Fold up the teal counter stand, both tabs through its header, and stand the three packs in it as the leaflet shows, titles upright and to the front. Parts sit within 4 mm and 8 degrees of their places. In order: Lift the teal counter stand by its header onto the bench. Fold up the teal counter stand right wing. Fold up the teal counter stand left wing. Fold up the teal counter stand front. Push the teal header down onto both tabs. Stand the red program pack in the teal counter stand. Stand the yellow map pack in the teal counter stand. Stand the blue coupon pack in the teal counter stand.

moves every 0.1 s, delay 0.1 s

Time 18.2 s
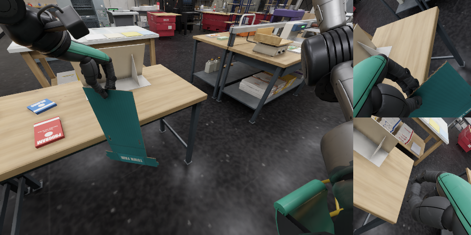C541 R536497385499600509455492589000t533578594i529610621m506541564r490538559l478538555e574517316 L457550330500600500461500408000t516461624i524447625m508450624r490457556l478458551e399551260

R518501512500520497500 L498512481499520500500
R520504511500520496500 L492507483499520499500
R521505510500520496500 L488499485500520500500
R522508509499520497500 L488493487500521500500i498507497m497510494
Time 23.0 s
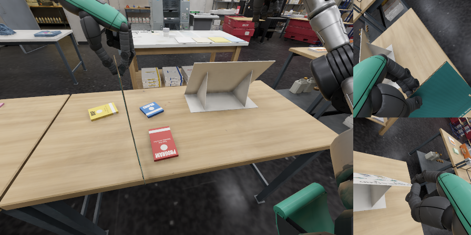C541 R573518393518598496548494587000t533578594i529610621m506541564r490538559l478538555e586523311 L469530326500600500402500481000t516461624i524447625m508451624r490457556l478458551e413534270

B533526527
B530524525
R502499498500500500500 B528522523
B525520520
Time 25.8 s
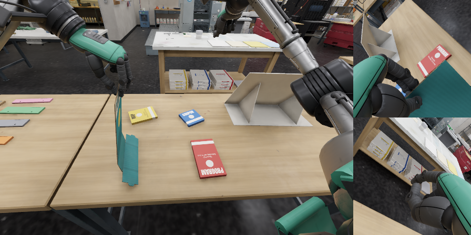C541 R545534411509597521500479598000t533578594i529610621m506541564r490538559l478538555e581534315 L465547329505600504400505501000t516461624i524447625m508450625r490457556l478458551e409545269

R476521505504481502500e507511497 L497522499
R478520502503481502500 L494519498500500501500
R482520498502480501500 L487514497499500503500
R483521494500480501500 L480509495499500505500
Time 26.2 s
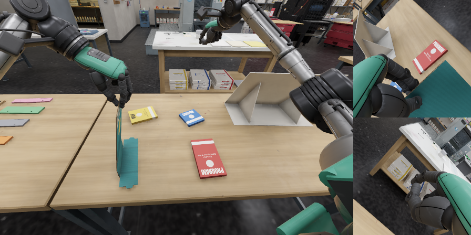C541 R535543413501596526474475593000t533578594i529610621m506541564r490538559l478538555e582539314 L463555329504600504400504501000t516461624i524447625m508450625r490457556l478458551e407550267

R485522490499480501500 L475508495499499506500
R486522486498480501500 L473510494499500506500
R487524481497480502500 L472512494498500505500
R486525477497481502500 L472513494498500504500e487501488
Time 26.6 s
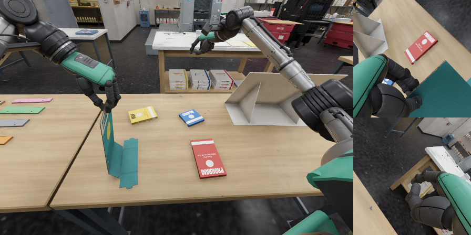C541 R528552409493597524450476583000t533578594i529610621m506541564r490538559l478538555e585543312 L453558327496600503400496501000t516461624i524447625m508450625r490457556l478458551e403550264

R485528473497481502500 L474515494499500503500
R482529470497480502500 L477515494
R480533468498480502500 L482514496
R477535468498481502500 L486513497
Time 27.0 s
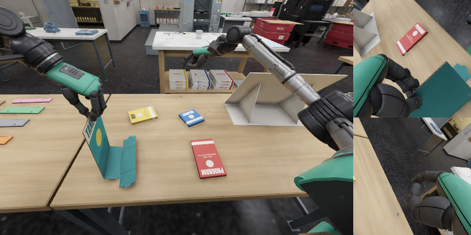C541 R521564397485597517429477567000t533578594i529610621m506541564r490538559l478538555e590549308 L443564325493600502400493501000t516461624i524447625m508451624r490457556l478458551e398552259

R476537469499481503500 L491511498500500499500
R474537469500480503500e504513493 L495509499501500498500
R475536470501480503500
R476535472501481503500 L499503500m497509495
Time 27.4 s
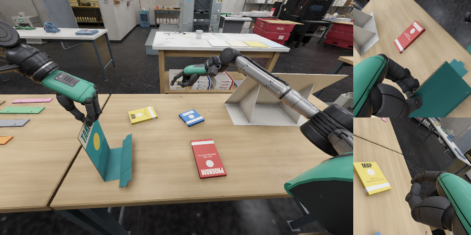C541 R510580383477597512413474543000t533578594i529610621m506541564r490538559l478538555e593556304 L440568324495600502400495501000t516461624i524447625m508451624r490457556l478458551e396554256

R478535473500481503500 L499503500
R480534474500480503500 L499503500499500500500
R483531474501480503500 Lm500506497
R484530473501481504500
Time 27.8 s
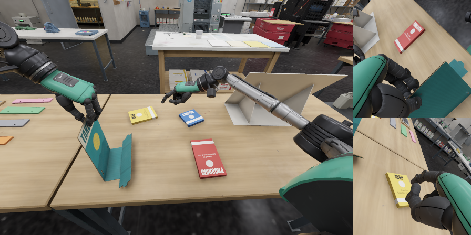C541 R501594372470595506406470518000t533578594i529610621m506541564r490538559l478538555e590563303 L440568324495600502400495501000t515461624i524447625m505451624r490457556l478458551e396554256

R487529473500481504500
R489530471499481504500
R491530468499480503500
R493528467500482503500
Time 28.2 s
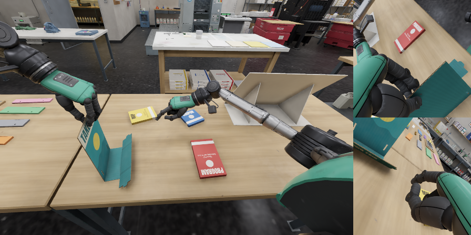C541 R497604361465594498406465496000t533578594i529610621m506541564r490538559l478538555e588568302 L440568324495600502400495501000t515461624i524447625m506451624r490457556l478458551e396554256

R495517478500488502500
R498507491
hold
R500500501
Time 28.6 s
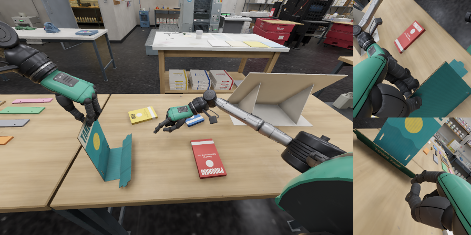C541 R495610353463593494409463482000t533578594i529610621m506541564r490538559l478538555e587572300 L440568324495600502400495501000t515461624i524447625m506451624r490457556l478458551e396554256

hold
hold
hold
R498500500
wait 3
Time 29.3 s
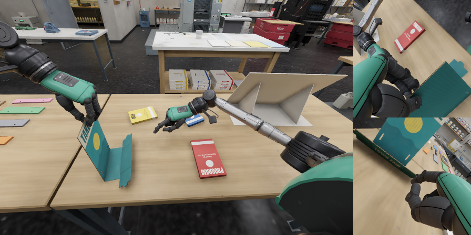C541 R494610354463593493409463483000t533578594i529610621m506541564r490538559l478538555e586572300 L440568324495600502400495501000t515461624i524447625m506451624r490457556l478458551e396554256

R485508504
R471517507500499500500e473507511
R461522507
R462521508500499500500
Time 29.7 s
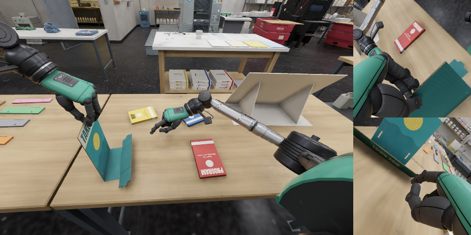C541 R489613355463593493409463482000t533578594i529610621m506541564r490538559l478538555e581574302 L440568324495600502400495501000t515461624i524447625m506451624r490457556l478458551e396555256

R465518504
R468513502
R472510498
R475507496
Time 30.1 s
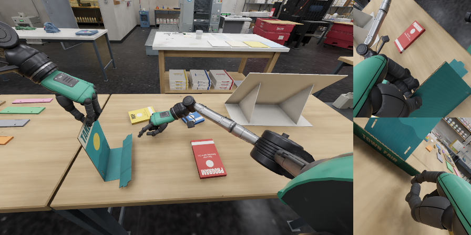C541 R475620357464593492409463481000t533578594i529610621m506541564r490538559l478538555e567577306 L440568324495600502400495501000t515461624i524447625m506451624r490457556l478458551e396554256

R478506495500500500500
R480506495
R481501495
R480495496
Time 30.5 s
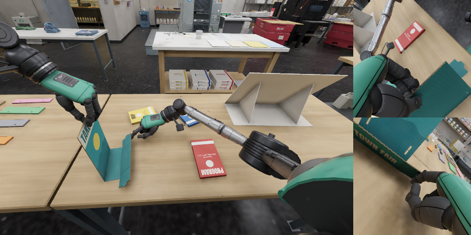C541 R465623355464593492409463481000t533578594i529610621m506541564r490538559l478538555e560579307 L440568324495600502400495501000t515461624i524447625m506451624r490457556l478458551e396555256

R480491495i500499501
R483490494
R486488490501500498500e500494504
R490486487501500496500i500502499e505492505
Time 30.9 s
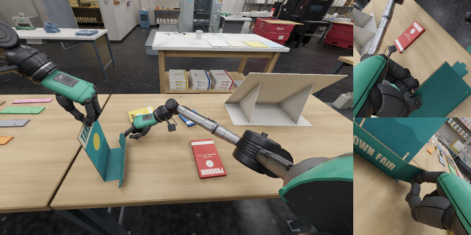C541 R458621353464593492409463481000t533578594i529608622m506541564r490538559l478538555e556578307 L440568324495600502400495501000t515461624i524447625m506451624r490457556l478458551e396554256

R495484486501500495500i500503499
R500484486501500495500
R505484486501500495500i501503499 Lt498486494i498506497
R508487486501500495500
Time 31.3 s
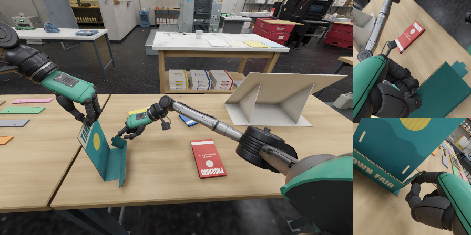C541 R456615348470595494407469480000t533578594i528610622m506541564r490538559l478538555e559575309 L440568324495600502400495501000t515461624i524447625m506451624r490457556l478458551e396555256

R511492485501500496500
R513497485
R516502487i500499500
R517505490
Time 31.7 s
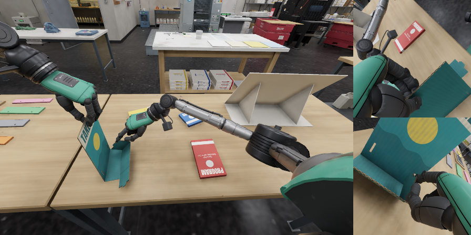C541 R460611342475597495405474480000t533578594i529611621m506541564r490538559l478538555e566574309 L440568324495600502400495501000t515461624i523447625m506451624r490457556l478458551e396555256

R518508492
R517510494
R516513496
R514515498
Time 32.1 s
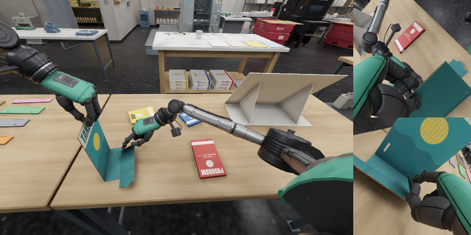C541 R467614338474597495405474480000t533578594i529610621m506541564r490538559l478538555e574574306 L440568324495600502400495501000t515461624i523447625m506451624r490457556l478458551e396555256

R511515499i501499501
R508514499
R505511499
R503509499
